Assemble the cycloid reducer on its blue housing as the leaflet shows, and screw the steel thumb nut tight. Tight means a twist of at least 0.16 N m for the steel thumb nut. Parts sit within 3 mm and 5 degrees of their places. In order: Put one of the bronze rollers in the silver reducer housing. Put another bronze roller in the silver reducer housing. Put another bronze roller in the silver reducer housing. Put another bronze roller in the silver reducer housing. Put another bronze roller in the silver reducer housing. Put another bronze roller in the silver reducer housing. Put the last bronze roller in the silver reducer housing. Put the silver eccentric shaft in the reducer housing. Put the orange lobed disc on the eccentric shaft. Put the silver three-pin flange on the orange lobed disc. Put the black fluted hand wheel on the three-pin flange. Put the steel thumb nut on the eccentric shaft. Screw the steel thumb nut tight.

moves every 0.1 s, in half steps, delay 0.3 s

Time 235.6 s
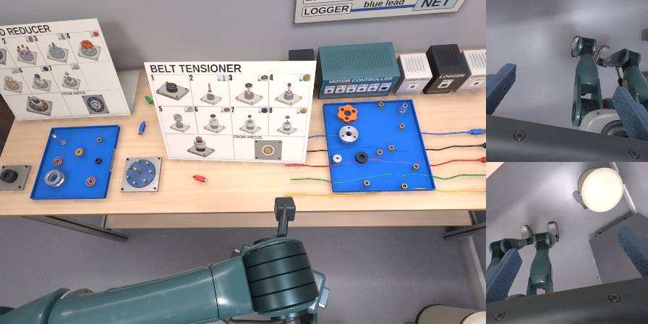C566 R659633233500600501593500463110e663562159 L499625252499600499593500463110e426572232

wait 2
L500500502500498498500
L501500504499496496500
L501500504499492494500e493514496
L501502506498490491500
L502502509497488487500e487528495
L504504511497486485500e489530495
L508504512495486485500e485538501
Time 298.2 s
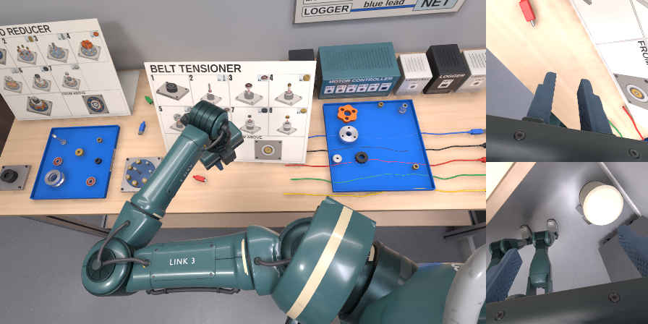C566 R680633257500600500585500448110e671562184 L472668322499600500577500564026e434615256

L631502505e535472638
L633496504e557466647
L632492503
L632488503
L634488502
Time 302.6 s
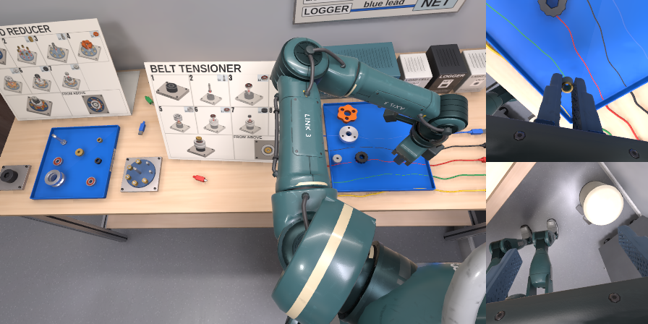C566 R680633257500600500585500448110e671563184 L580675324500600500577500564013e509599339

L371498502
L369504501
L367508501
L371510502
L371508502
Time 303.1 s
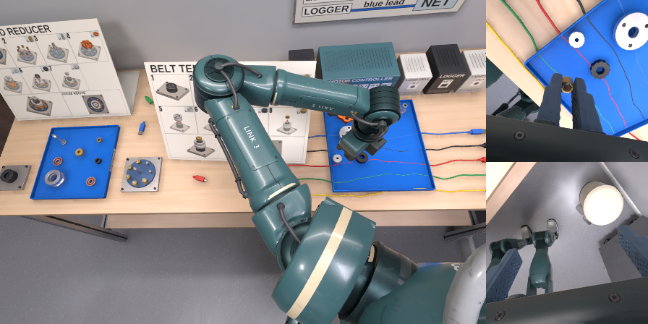C566 R680633257500600501585500448110e671563184 L543668325501600500577500564013e465600324

L369506501
L371502502e432542360
L368498503e453542362
L368494503e467532369
L369490501e484522387
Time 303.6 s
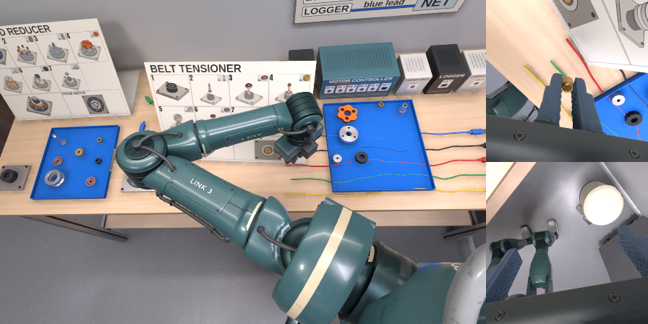C566 R680633257500600501585500448110e671563184 L508670325501600500577499564013e439611289

L367488501e493516401
L368486503e498508422
L367488503e502502437
L368492503e503502453
L367502503e503498465
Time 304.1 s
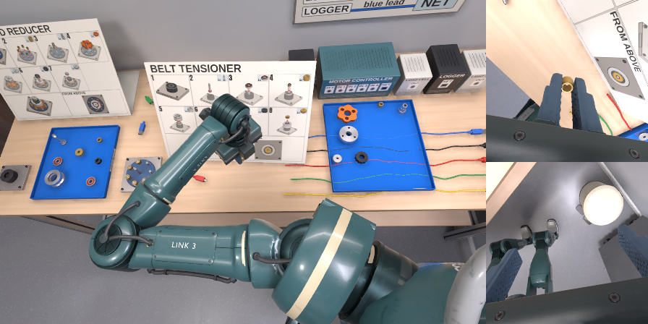C566 R680633257500600501585500448110e671563184 L473668325501600500577499564013e434617259

L371512502e502498482
L373524503e501498492
L377536504e500502506
L387546503e499506515
L405550502e498504518
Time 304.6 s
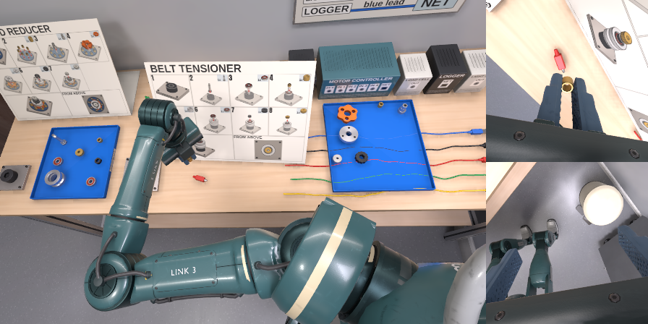C566 R680633257500600501585500448110e671562184 L442667326501600500577499564013e435618251

L423550502e499510523
L442544502
L463536503
L479526501
L492512499
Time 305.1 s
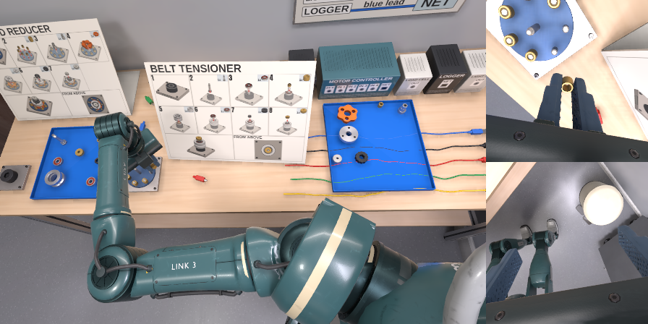C566 R680633257500600501585500448110e671562184 L413681326501600500577499564013e435620255

L497504501
hold
L500500500
hold
L500502500
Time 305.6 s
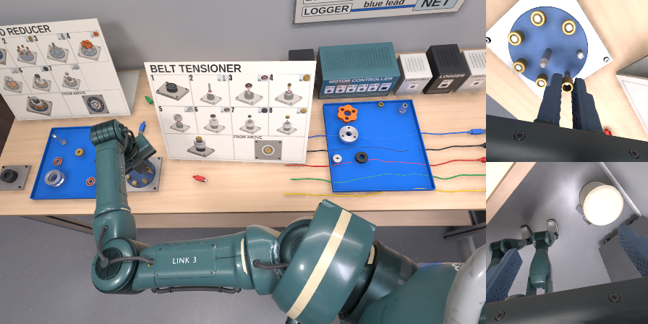C566 R680633257500600500585500448110e671562184 L409685326500600500577500564013e435620257

L500506500
L500508500
L500508500
L500510500
L500514500
L500516500
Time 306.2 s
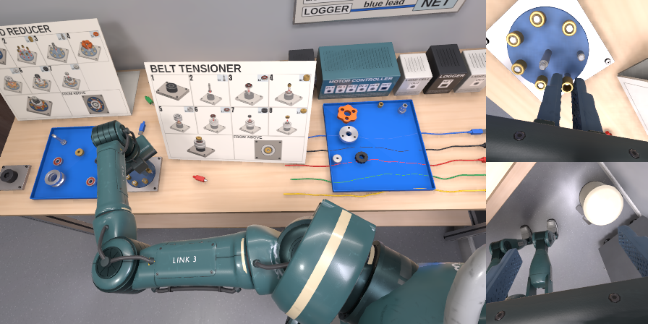C566 R680633257500600500585500448110e671562184 L409687326500600500577500564013e435621257

L500514500498502499500
hold
L500502500500500500500
hold
hold
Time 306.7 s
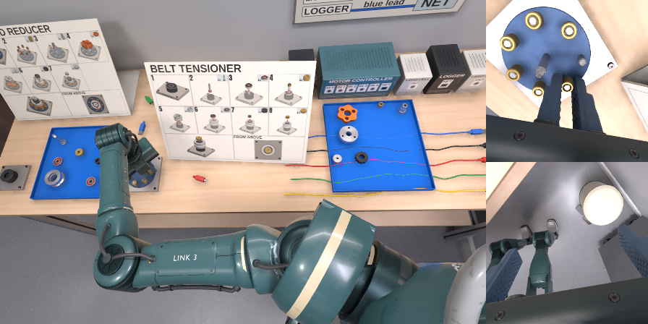C566 R680633257500600500585500448110e671562184 L409690326501600500577500563013e435621258

L500500500500500500510
L500500500500500500507
hold
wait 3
L500492500
L502478501e499498496
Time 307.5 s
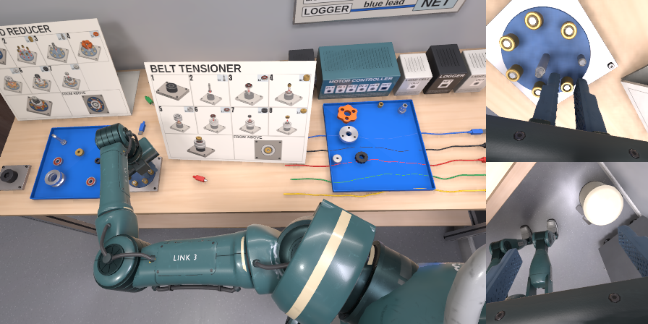C566 R680633257500600500585500448110e671562184 L409690326501600500577500564020e435621258

L516462501e499494491
L539448504e499488485
L566440505500502500506e499488485
L590438507500506500500e499488483
L607438508500508500500e499488491
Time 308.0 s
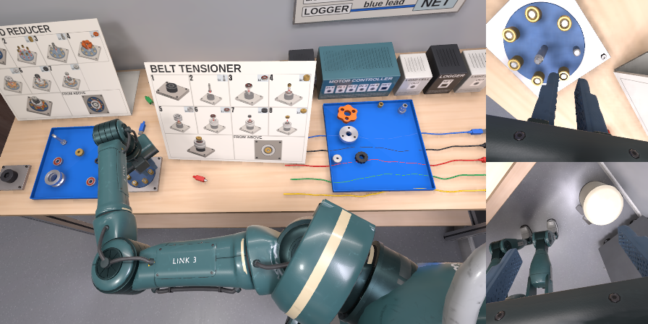C566 R679633257500600500585500448110e671563184 L411684327500600500577500564020e435621257

L616444506498510499500e498490499
L622454506499512497500e498490514
L628462506499514497500e498494527
L628472506499516497500e497498535
L628480506501516498500e498496546
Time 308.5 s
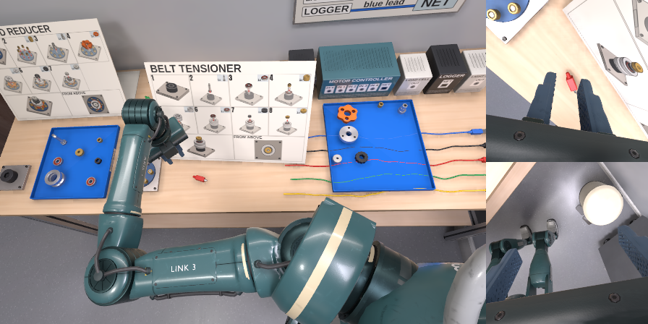C566 R680633257500600500585500448110e671562184 L438668328500600500581500558026e435617253

L633486506501516498500e500492563
L633490506499516497500e504488579
L632494508499518497500e508486591
L632496509500518500500e518478607
L632500509500516500500e529474617
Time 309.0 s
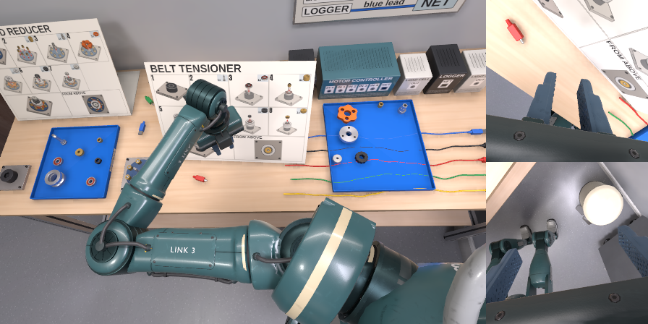C566 R680633257500600500585500448110e671562184 L473661330500600500589500546026e434615264

L633500512499516497500
L632500516499516497500
L631502518499516497500
L629502525501516498500
L629500532501516498500
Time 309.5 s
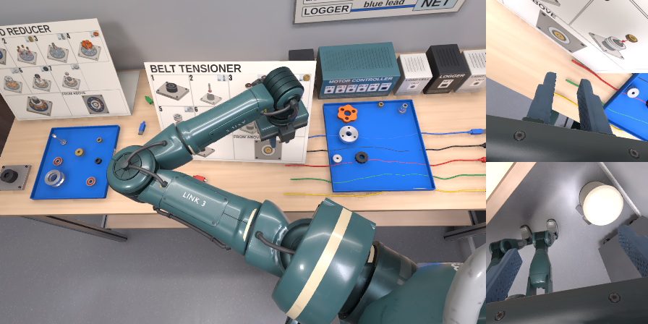C566 R680633257500600500585500448110e671562184 L508661332500600499595501531026e441609294

L627500542501516498500e610470593
L624502553501516498500e619470579
L616508563501516498500
L607518571501516498500
L603530576501516498500
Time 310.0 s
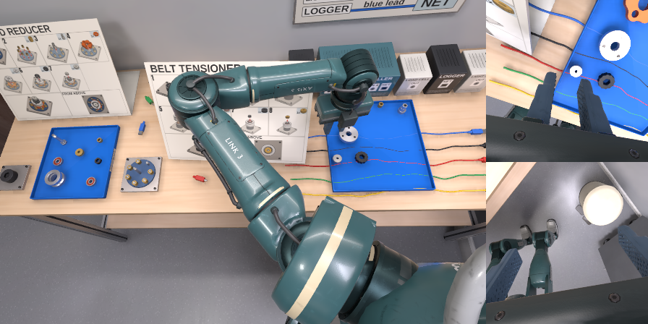C566 R680633257501600500585500448110e671562184 L542661341499600499599501516026e466600324

L598542580503514499500
L588548579503510499500
L577552574503508499500
L563550565503506499500
L550546554
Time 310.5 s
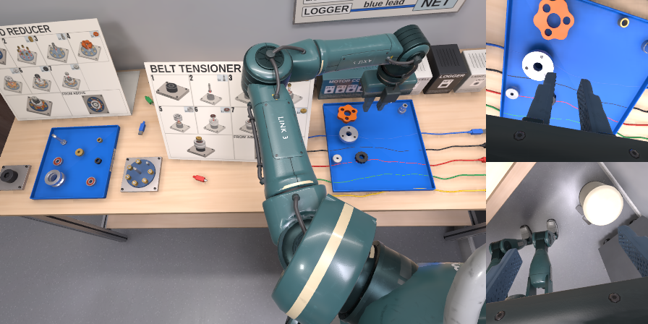C566 R680633257500600500585500448110e671562184 L570669360499600499600501503026e497601338

L534538538
L521530526
L511518516
hold
hold
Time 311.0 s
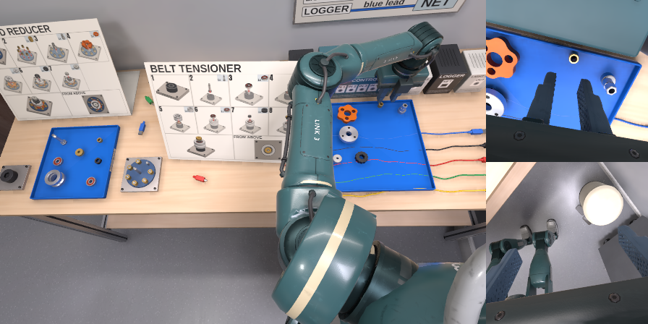C566 R680633257500600500585500448110e671562184 L584681374499600499600501499026e520609338

hold
hold
L499500502
L499500504
hold
hold
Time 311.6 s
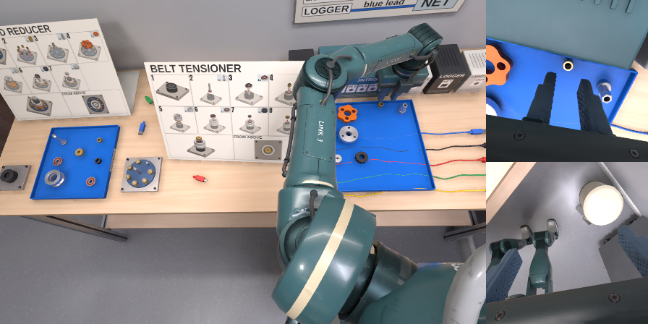C566 R680633257500600500585500448110e671562184 L585682375500600500600500500026e523610338

hold
L500522500
L500542500500502500500
L501546503
L501538503
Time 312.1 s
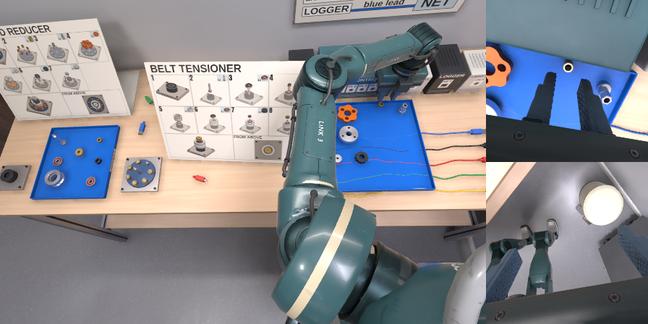C566 R680633257500600500585500448110e671562184 L585683376500600500600500500026e523610338

L500526500
L499514497500500500484
L500506500
hold
hold
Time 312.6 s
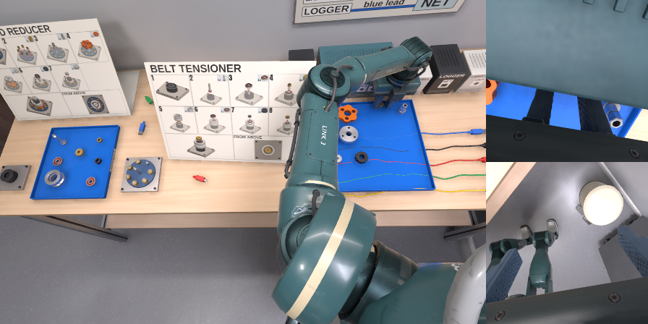C566 R680633257500600500585500448110e671562184 L585693376500600500600500499025e525616337

L500502500498500499495
L499486497
L496464494
L480440477500498500500e456454511
L462428454
L441426435500496500500
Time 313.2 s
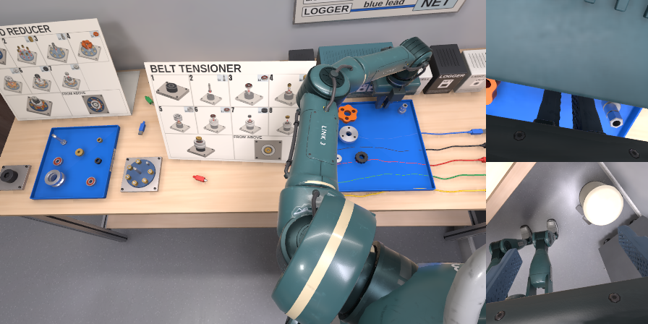C566 R680633257500600500585500448110e671562184 L585692376500600500600500499013e524616337

L427430421498492499500
L414442417497490501500
L408452415497488501500
L398464418497486501500
L392474425497484501500
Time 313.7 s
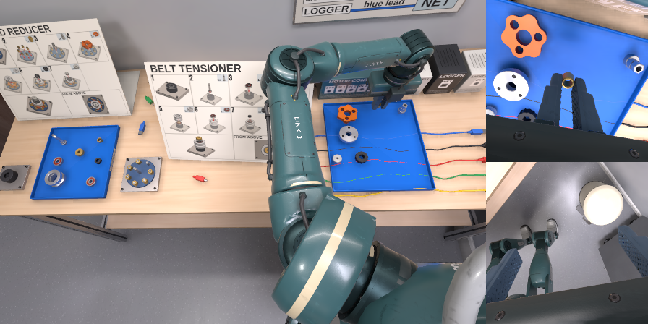C566 R680633257500600500585500448110e671563184 L574674362501600501600499502013e504603339

L387484434497484501500
L380488442497484501500e383504432
L376492455499484502500e383510415
L371494462499484502500
L369496470499484502500
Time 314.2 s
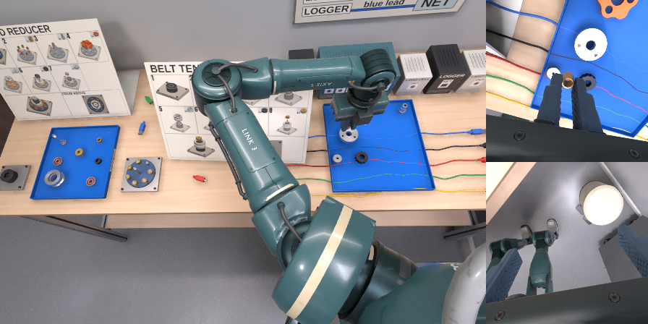C566 R680633257500600500585500448110e671563184 L546665341501600500599499515013e472601328

L370494480499484502500
L366496485499482502500
L365496489499482502500
L365496494499484502500
L362498497499484502500e476526387
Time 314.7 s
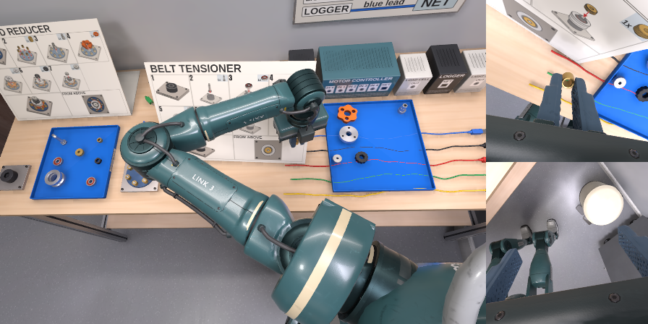C566 R680633257500600501585500448110e671563184 L512663332501600500596499530013e444608300

L363502499499484502500e488524403
L363504501499484502500e495516420
L362508503499484502500e498508436
L364512504499484502500e500506454
L363518506501484503500e501504465
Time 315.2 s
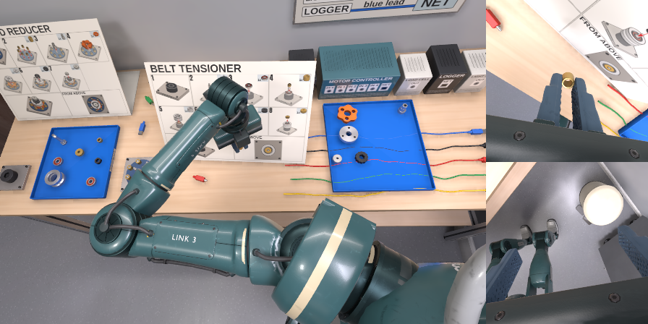C566 R680633257500600501585500448110e671562184 L476662330501600500590499544013e434615268

L365524506501484503500e501500479
L370532506499486502500e500500494
L374542505499488502500e500502506
L384548506501490503500e500502513
L396554504501494503500e501508523
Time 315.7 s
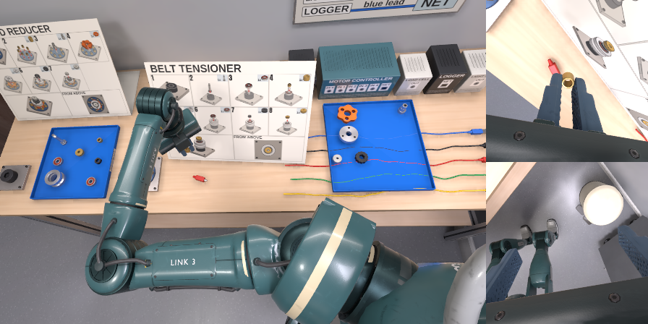C566 R680633257500600501585500448110e671563184 L437667331501600500581499558013e434617257

L417552504501496503500
L437546505
L459538503
L479528501
L491514501
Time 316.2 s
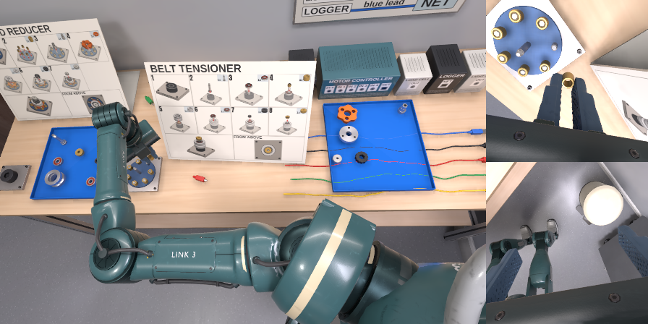C566 R680633257500600501585500448110e671562184 L412679332501600500578499563013e435618261

L497504501
hold
hold
L498502499
L498506499
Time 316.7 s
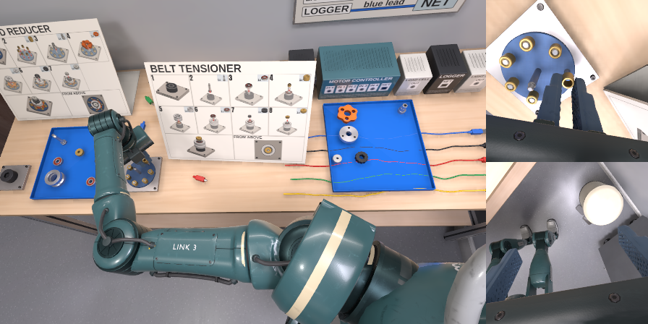C566 R680633257500600500585500448110e671562184 L406685333500600500577500563013e435619264

L500508500
L501508503
L499510502
L500514500
L500516500
L500514500
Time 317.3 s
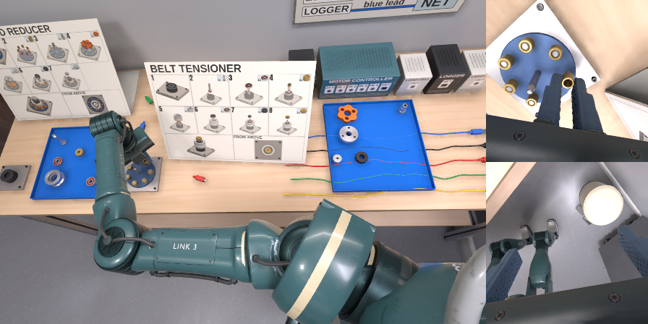C566 R680633257500600501585500448110e671562184 L406687333500600500577500563013e435620265

L497508501
hold
hold
hold
L499504502500500500510
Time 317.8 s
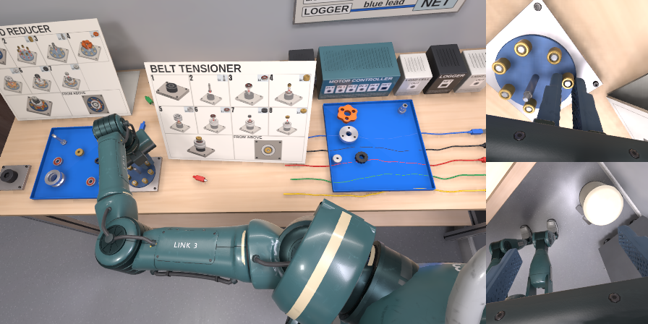C566 R680633257500600501585500448110e671562184 L406690333500600500577500563013e435620265

L499504502500500500507e502510501
hold
L499500497
L501488498
L503472499
L517454499
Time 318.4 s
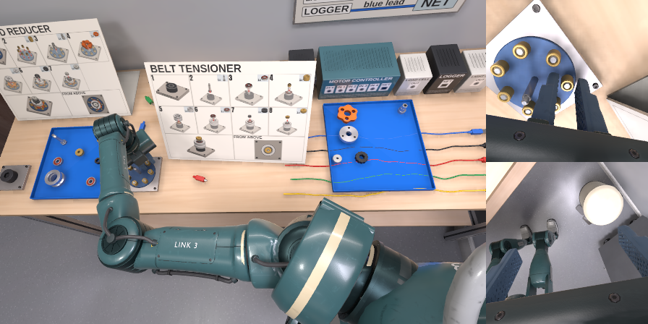C566 R679633257500600500585500448110e671562184 L406690333500600500578500563020e435621265

L540442499498498499500
L569440495498496499505e498488468
L597448492500494500500e500500468
L614456491500492500500e501500471
L622464494501488498500e501498485
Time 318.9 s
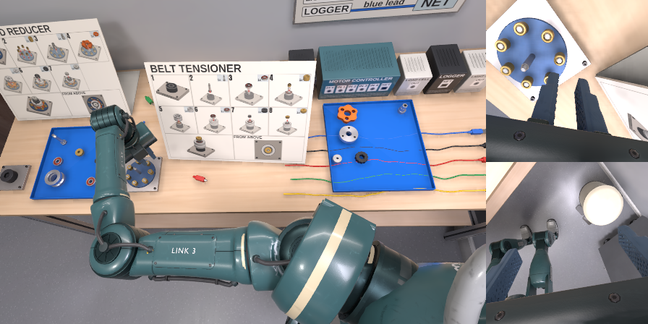C566 R680633257500600500585500448110e671562184 L412679333500600500577500564020e434618262

L626472493499486497500e500502494
L629476492499484497500e500502506
L628478494499482497500e499502521
L628482494499482497500e498500531
L628484494501482498500e500500544
